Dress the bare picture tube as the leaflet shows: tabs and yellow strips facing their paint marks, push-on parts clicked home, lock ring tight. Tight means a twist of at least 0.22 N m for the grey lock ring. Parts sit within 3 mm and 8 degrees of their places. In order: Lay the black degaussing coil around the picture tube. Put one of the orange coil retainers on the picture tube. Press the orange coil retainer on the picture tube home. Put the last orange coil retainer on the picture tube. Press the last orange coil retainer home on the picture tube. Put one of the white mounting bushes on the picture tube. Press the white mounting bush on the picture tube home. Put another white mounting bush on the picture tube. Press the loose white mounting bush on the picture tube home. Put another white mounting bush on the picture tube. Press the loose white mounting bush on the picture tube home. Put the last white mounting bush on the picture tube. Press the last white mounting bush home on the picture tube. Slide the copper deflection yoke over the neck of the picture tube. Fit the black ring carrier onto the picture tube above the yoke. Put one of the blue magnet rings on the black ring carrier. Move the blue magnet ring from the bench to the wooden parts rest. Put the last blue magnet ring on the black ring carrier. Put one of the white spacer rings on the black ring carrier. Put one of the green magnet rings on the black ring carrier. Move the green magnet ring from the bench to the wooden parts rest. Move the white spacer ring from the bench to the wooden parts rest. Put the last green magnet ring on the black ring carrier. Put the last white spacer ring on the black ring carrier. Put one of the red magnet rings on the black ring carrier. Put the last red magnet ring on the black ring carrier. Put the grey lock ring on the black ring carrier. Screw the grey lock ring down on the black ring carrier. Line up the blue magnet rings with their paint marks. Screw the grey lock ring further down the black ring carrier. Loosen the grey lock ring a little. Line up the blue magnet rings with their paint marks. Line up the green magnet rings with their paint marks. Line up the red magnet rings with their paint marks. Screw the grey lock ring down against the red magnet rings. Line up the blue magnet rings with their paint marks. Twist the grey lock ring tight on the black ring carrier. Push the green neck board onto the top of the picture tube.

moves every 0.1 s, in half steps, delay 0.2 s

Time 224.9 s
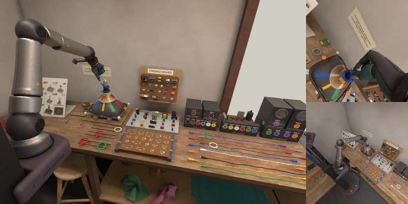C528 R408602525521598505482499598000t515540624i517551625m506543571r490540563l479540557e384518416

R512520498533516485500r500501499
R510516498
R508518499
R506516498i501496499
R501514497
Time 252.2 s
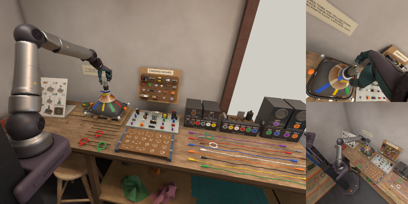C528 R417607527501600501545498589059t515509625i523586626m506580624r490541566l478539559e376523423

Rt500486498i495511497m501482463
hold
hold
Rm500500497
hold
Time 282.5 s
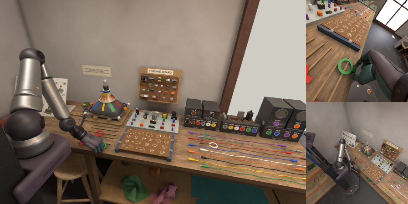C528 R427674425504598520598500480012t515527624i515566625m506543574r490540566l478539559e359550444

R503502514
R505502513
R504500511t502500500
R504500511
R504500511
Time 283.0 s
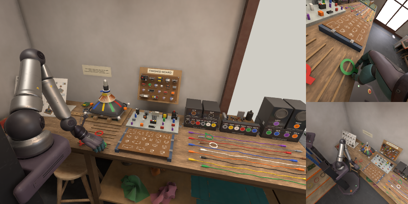C528 R427675428504598520598500480012t514528624i515566625m506543574r490540566l478539559e359550444

R504498509t502499500
R503498507
R502498506
R501498504t499500500
hold
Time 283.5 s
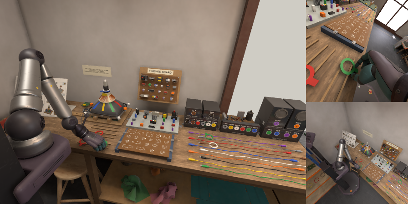C528 R428675430504598520598500480012t516527624i515566625m506543574r490540566l478539559e357550443

R500496496
R500494489
R499484487
R500478489
R500480494
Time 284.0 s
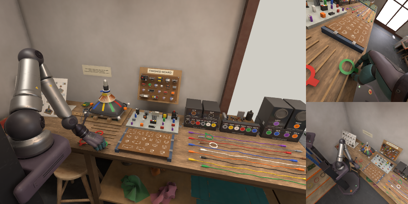C528 R427674429504598520598500480012t515527624i515566625m506543574r490540566l478539559e357549442

hold
hold
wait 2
R502498499500498500500
R502498499500494500500
R504500499500492500500
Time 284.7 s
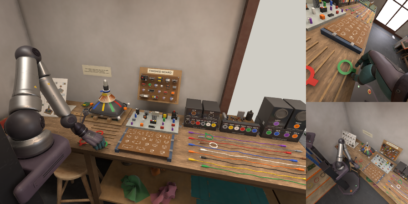C528 R427671429504598520598500480012t515527624i515566625m506543574r490540566l478539559e357546440

R504500499500492500500
hold
hold
hold
hold
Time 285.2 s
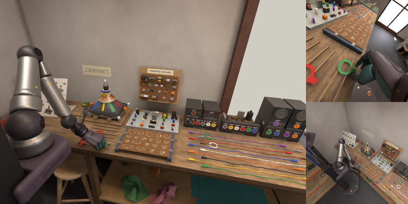C528 R428671429504598520599500484012t515527624i515566625m506543574r490540566l478539559e359546441

R501508497
R501516497
R502518499
R502516499t500504500i500495500
R502512499
R501510497t500504500i500495500
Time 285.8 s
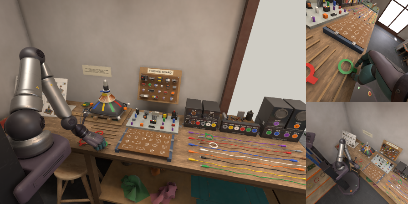C528 R428674429503598520599500484011t515528624i515565626m506543574r490540566l478539559e360549443

Rt500504500i501494500
Rt500504500i501495500
Ri501494500
Rt500504499i501495498
Rt501512496i502487495m500500498r500501498l501500498
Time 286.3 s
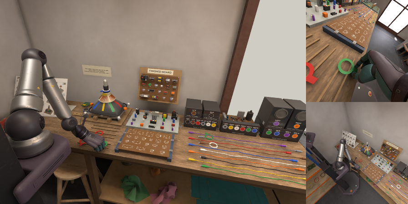C528 R428675429503598520599500484004t515532625i516558626m506543574r490540566l478539559e360550444

Rt502521492i504480491m500500497r500500497
R502500499t502523491i503479491m500500497l501501497
R502488499t502523492i500478490m500500497r500500497
R501470504502498499500t506518494i494481491m500500497r500500497l501500498
R499442515500496500500t510510497i495487494m500500497r500500497l500500498
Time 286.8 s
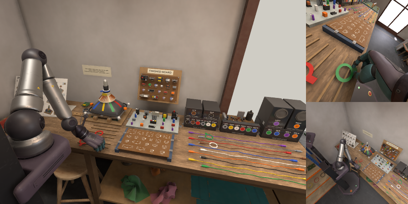C528 R428675429503598520599500484000t510536623i523555625m506544571r490540563l479540556e360550444

R499418530500492500500t511508498i498490496m500500497r500500497l500500498
R498398550500486500500i501492497m500500497l500500498
R495384566501482502500t503512497m500500497r500501497l500501498
R492372580501478502500t499511497m500500497l500501498
R492366591501474502500t499511497i502489497l500501498
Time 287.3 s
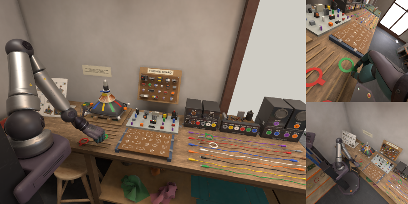C528 R428659436502598520600500491002t519533624i516557625m506544566r490540559l479540553e352535428

R493364597500472500500t499513496i502486495m500501498r499501499
R492362602502472499500t500515495i502484494l500501499
R494364605502472499500t501518494i503482492r500501499e487466417
R494366607502472499500t502520493i504480492r500501499
R496370611500472500500t501522491i504479490
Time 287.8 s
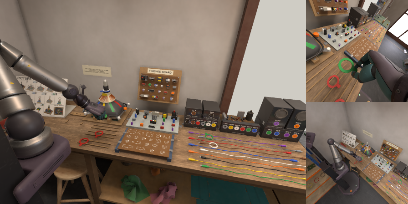C528 R426632456498598521600500509002t517533624i516557626m507545563r490542557l478542551e342525406

R495374615500472500500t501519493i501481492r500501499
R494380622500470500500t504511497i495487495m500500499
R493386627502470499500t507508498i497489496
R494396629502470499500
R493408631502472499500t505511497
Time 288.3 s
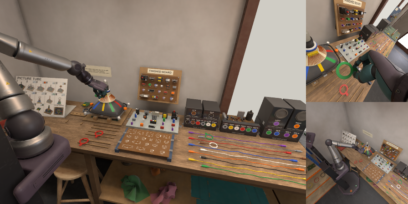C528 R424608479494598519596500529002t515533624i518557626m507545562r490543556l478542551e348519400

R494426629502472499500t501514496i501487495
R493444625502472499500t499511497i501489496
R495468615501474502500t499513496i502487495
R495492605501476502500t500516495i503485494
R498514589503480501500t500518494i503483493
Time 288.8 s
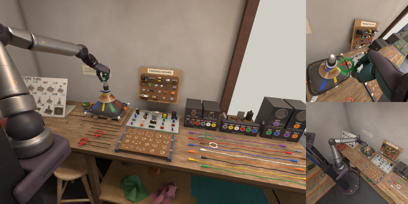C528 R423594505491598518589500547003t518533624i516557626m507545562r490543556l478542551e356520410

R497528570503484501500t501520493i504481492
R498526546t501522491i504478490
R500516522t501519493i502481492
R502506506502498499500t503511496i497487494
Rt503509497i498490496
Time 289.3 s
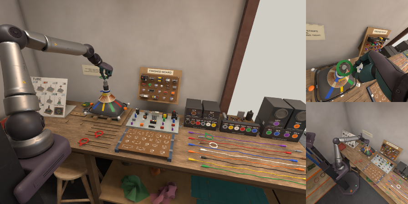C528 R423597519488598517583500555001t515534624i519557626m507545562r490543556l478542551e361524420

R501500497t504509497i496489495
Rt503511497i500491497
hold
hold
hold
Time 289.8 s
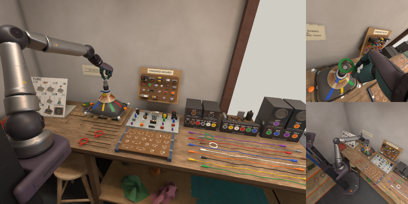C528 R423598519489598518583500556003t518533624i516557626m507545562r490543556l478542551e361524420

R501496497t500510497
hold
hold
hold
hold
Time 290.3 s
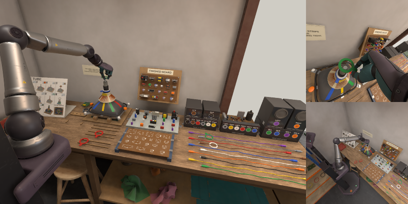C528 R423597519489598518583500556003t518533624i516557626m507545562r490543556l478542551e361524420

R498520501494486485500t499509497i501489496
R494544502491474471500
R493560503491474471500
R496562501
R501554497
R503544497
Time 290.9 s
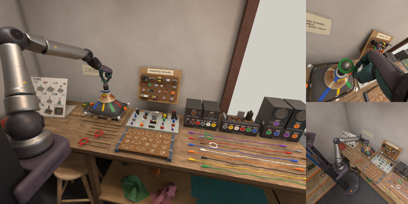C528 R422605520500599512575492565003t517533624i516557625m507545562r490543556l478542551e359526422

R503530497
R502518495
R504506494
R508502493
R509502495503500501500
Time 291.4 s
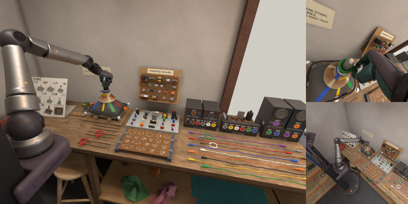C528 R422612519500599512575492566003t517533624i516557625m507545562r490543556l478542551e359528424

R509502495503500503500
R504502494503500503500
R501504491504500505500
R502506493507500508500t499513497i502488496
R507508495511500511500t499515496i502485495
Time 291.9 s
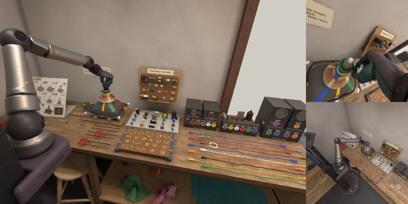C528 R423612519499599514575491566003t517533624i516557625m507545562r490543556l478542551e360527424

R507508495513500512500t499517494i503483493
R504510494513500512500t500518493i504480491
R502512493513500512500t500520492i504478490
R502514495513500512500t500521492i503477490
R500522496510500509500
